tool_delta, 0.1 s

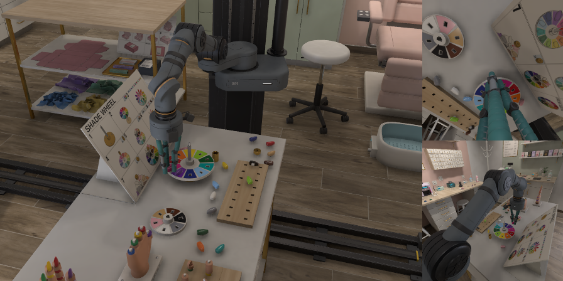R -129 900 1149, 0 100 0, -99 0 15, 19. Base. Camera 985, 1 57 82, 100 -1 0

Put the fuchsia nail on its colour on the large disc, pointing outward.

R466508503499499546481 B500500500
